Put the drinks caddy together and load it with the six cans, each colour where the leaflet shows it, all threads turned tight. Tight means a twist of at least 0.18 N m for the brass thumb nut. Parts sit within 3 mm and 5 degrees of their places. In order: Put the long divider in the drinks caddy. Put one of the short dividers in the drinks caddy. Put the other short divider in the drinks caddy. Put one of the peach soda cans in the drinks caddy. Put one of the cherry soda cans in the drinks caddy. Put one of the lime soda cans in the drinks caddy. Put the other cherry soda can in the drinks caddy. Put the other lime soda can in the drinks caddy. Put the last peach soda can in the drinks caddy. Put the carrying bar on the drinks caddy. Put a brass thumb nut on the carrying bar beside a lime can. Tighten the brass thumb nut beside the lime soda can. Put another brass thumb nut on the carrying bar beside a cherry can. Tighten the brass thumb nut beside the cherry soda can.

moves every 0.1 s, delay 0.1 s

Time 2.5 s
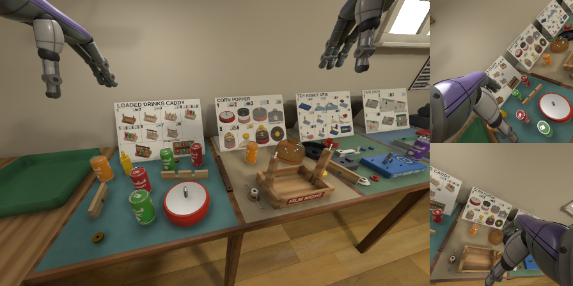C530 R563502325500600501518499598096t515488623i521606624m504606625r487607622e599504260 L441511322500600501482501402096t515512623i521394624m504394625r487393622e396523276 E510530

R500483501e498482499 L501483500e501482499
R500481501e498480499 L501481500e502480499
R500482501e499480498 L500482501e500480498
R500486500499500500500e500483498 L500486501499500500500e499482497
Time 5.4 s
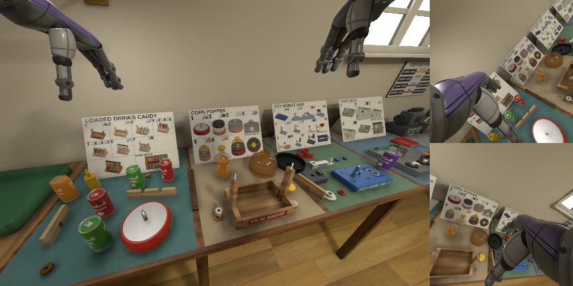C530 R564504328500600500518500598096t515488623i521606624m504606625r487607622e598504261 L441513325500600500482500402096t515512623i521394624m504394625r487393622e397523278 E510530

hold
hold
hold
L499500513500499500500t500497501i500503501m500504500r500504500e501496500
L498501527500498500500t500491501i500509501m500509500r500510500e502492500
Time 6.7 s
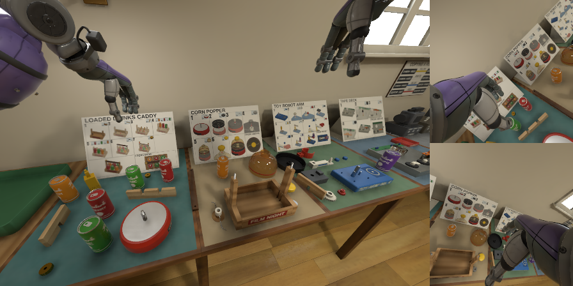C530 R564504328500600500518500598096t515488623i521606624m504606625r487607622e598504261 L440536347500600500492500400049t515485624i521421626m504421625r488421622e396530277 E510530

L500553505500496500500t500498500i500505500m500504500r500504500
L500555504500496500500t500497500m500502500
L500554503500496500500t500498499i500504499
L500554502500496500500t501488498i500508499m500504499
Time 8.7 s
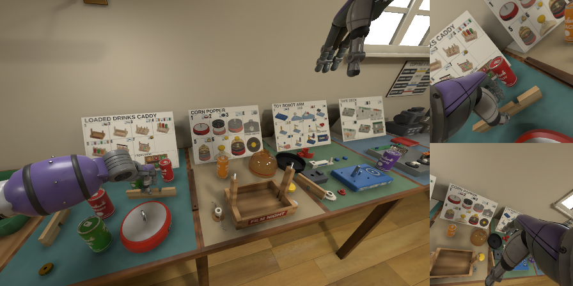C530 R564504328500600500518500598096t515488623i521606624m504606625r487607622e598504261 L440613350500600500510500400032t515477624i521430625m504430625r488429622e392553269 E510530

L500508500e500499500
hold
hold
Lt500497500i500502500m500503500r500503500
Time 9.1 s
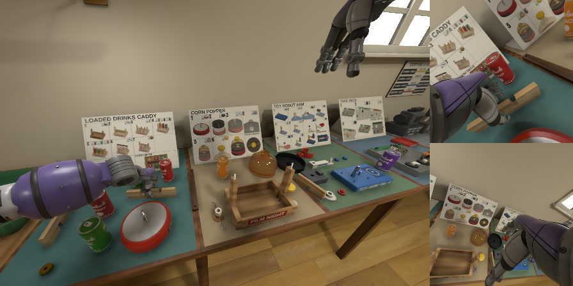C530 R564504328500600500518500598096t515488623i521606624m504606625r487607622e598504261 L440616350500600500510500400032t515477624i521430625m504430625r488429622e392554270 E510530

Lt500495500i500504500m500505500r500505500
Lt500495500i500504500r500505500
Lt500495500i500504500m500505500r500505500
Lt500496500i500504500m500505500r500505500
Lt500496500i500504500m500505500r500505500
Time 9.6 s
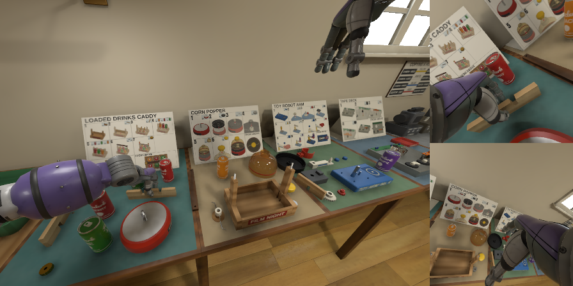C530 R564504328500600500518500598096t515488623i521606624m504606625r487607622e598504261 L440616350500600500510500400022t515471624i521434625m504435625r488435622e392554270 E510530

Lt500496500i500504500m500505500r500505500
Lt500496500i500504500m500505500r500505500
Lt500496500i500504500m500505500r500505500
Lt500501500i500505500m500505500r500505500
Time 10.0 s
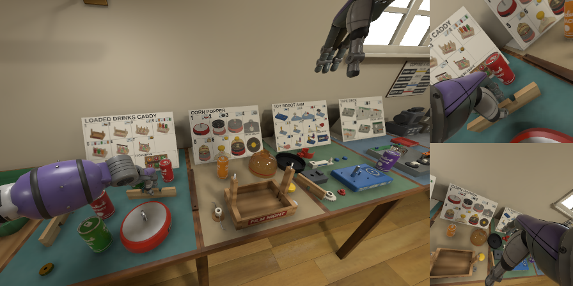C530 R564504328500600500518500598096t515488623i521606624m504606625r487607622e598504261 L440616350500600500510500400012t515467624i521439625m504441625r488441622e392554270 E510530

Li500505500m500500499r500501500
Lt500500499i500505500m500499499
Li500505500
Lt500494499i500502499m500502500r500501499
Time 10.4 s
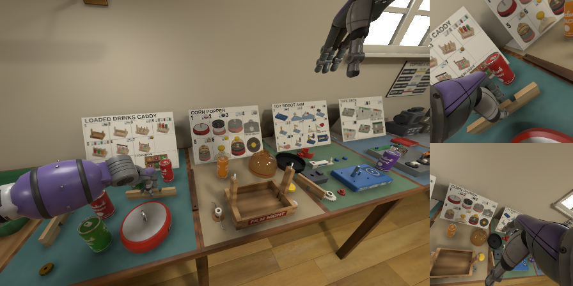C530 R564504328500600500518500598096t515488623i521606624m504606625r487607622e598504261 L440616350500600500510500400011t515469625i521444626m504443625r487444622e392554270 E510530

Lt501489497i500503498m500504499r500502499
Lt501485496i499505497m500505499
L500498500t501487496i499507497
L500488500
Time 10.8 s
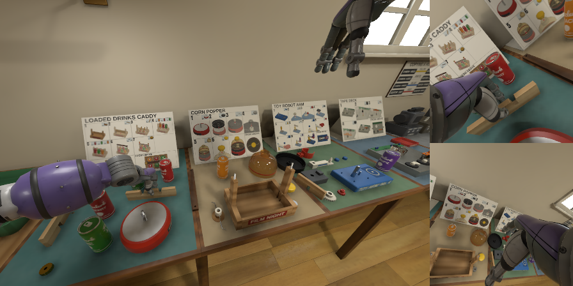C530 R564504328500600500518500598096t515488623i521606624m504606625r487607622e598504261 L439616350500600500510500400008t515467624i521444625m504444625r487444621e392554270 E510530

L500477500t500489497
L500472500
L500476500
L500486500
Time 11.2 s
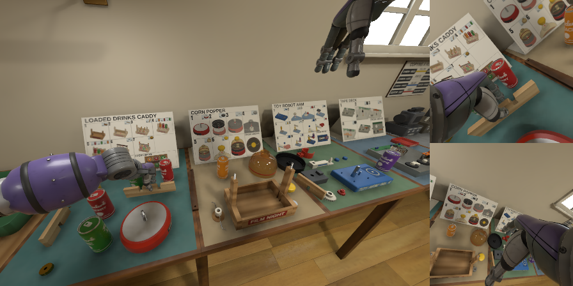C530 R564504328500600500518500598096t515488623i521606624m504606625r487607622e598504261 L439608350500600500510500400008t515466624i521444625m504444625r487445621e391551269 E510530

hold
hold
hold
L501486500
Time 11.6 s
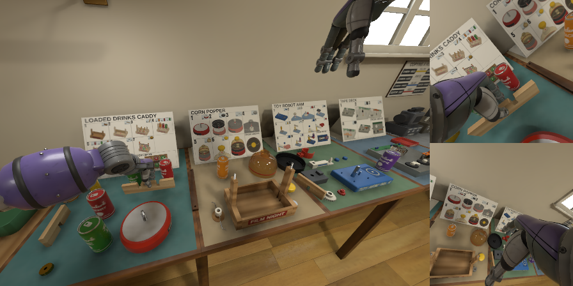C530 R564504328500600500518500598096t515488623i521606624m504606625r487607622e598504261 L439605350500600500510500400008t515466624i521444625m504444625r487445621e391550269 E510530

L502471500500501500500
L506457500500502500500
L512450499500502500500
L521449498500502500500e508487514
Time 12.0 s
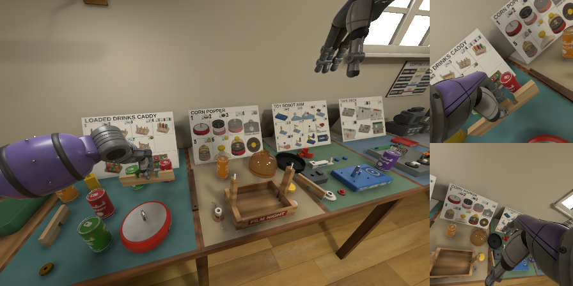C530 R564504328500600500518500598096t515488623i521606624m504606625r487607622e598504261 L441591350500600500508500400008t515466624i521444625m504444625r487445621e391548270 E510530

L530453497500503501500e513487520
L539461496
L546468496500502501500
L551478496500502500500
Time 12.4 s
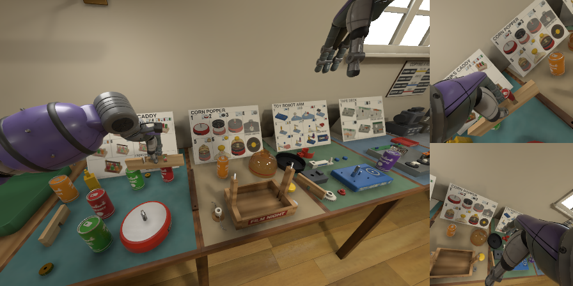C530 R564504328500600500518500598096t515488623i521606624m504606625r487607622e598504261 L455573348499600501505501400008t515466624i521444625m504444625r487445621e396543278 E510530

L555485495500503500500m500504498
L557493494
L557497495500502501500e539497527
L556499495500502501500
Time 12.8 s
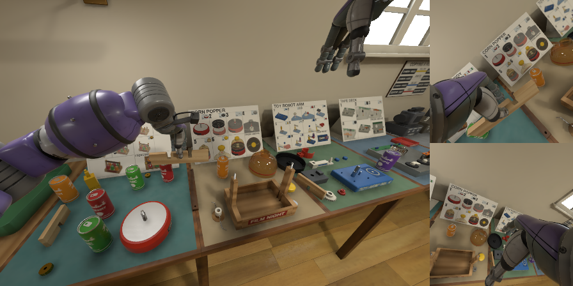C530 R564504328500600500518500598096t515488623i521606624m504606625r487607622e598504261 L478567346499600501502501400007t515466624i521444625m504444625r487445621e411542291 E510530

L557499494500503500500
L557500494500503500500
L557500495501502500500
L556500495501502500500e550494513
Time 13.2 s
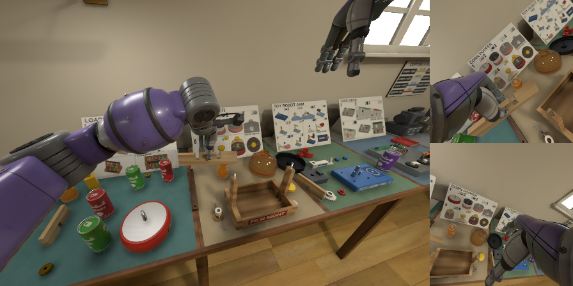C530 R564504328500600500518500598096t515488623i521606624m504606625r487607622e598504261 L502567344498600501498501400007t515466624i521444625m503444625r487445621e430542300 E510530

L557501494500502500500e549493509
L556501494500503500500
L556502494
L556505494501502500500t499489497m501504498
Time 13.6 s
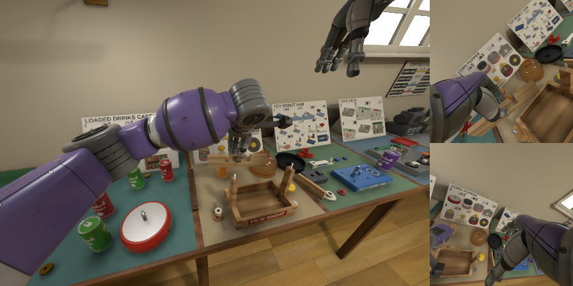C530 R564504328500600500518500598096t515488623i521606624m504606625r487607622e598504261 L526568342498600501495501400007t515466624i521444625m503444625r487445621e451540304 E510530

L553510495501502500500
L538525497501502500500e531508495
L522541498e515517496
L508552499e503526497
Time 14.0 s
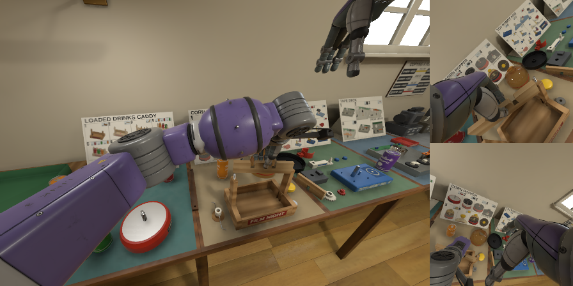C530 R564504328500600500518500598096t515488623i521606624m504606625r487607622e598504261 L545575340497600501492501400008t515467624i521444625m504444625r487445621e470540303 E510530

L502551500e498526497
L499544500
L499529500
L499516500
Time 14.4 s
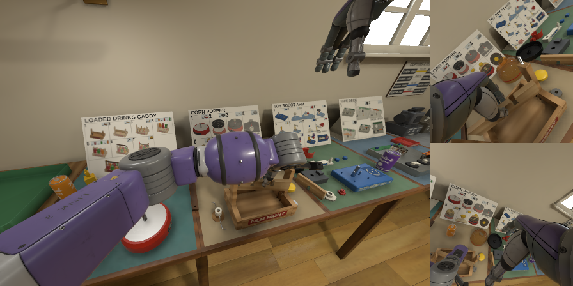C530 R564504328500600500518500598096t515488623i521606624m504606625r487607622e598504261 L547594340497600502492501400008t515467624i521444625m504444625r487445621e471550301 E510530

hold
hold
hold
L500501500500498500500
L500503500500495500500
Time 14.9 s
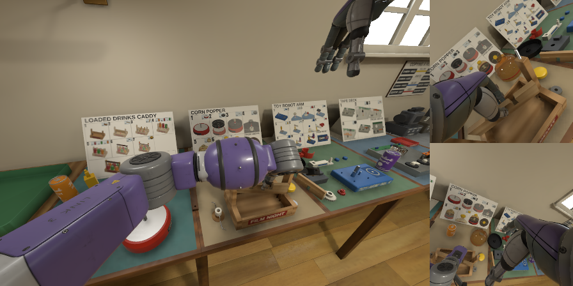C530 R564504328500600500518500598096t515488623i521606624m504606625r487607622e598504261 L546597340498600502492502400008t515467624i521444625m504444625r487445621e471553301 E510530

L501504500499493500500
L500504501499492500500
L500504501499492500500
L500505500499492500500
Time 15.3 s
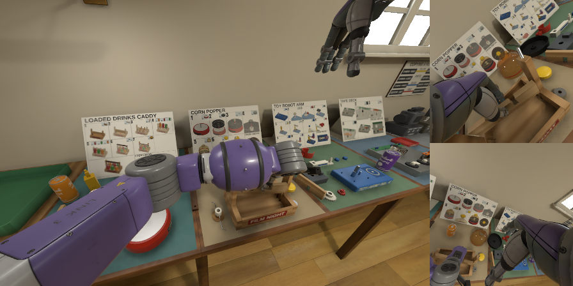C530 R564504328500600500518500598096t515488623i521606624m504606625r487607622e598504261 L546599340497600500503500400008t515467624i521444625m504444625r487445621e473554300 E510530

L500505500500492500500
L500504500500492500500
L500504500500493500500e508496499
L500503501499494500500
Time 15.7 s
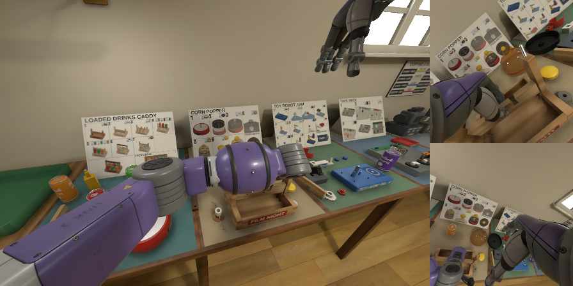C530 R564504328500600500518500598096t515488623i521606624m504606625r487607622e598504261 L546601340498600499515500401008t515467624i521444625m504444625r487445621e477555299 E510530

hold
hold
hold
L500501499
Le500495501
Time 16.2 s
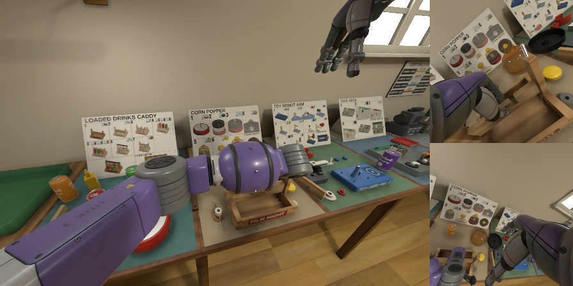C530 R564504328500600500518500598096t515488623i521606624m504606625r487607622e598504261 L547601340498600498519499402008t515467624i521444625m504444625r487445621e478554299 E510530

L500501499
hold
hold
hold
L500501500500499500500
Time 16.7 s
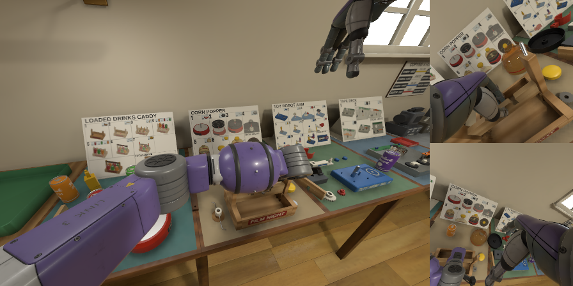C530 R564504328500600500518500598096t515488623i521606624m504606625r487607622e598504261 L547602340498600498518499402008t515467624i521444625m504444625r487445621e478553299 E510530

L500502500
L500504500
L499505501
L499506500
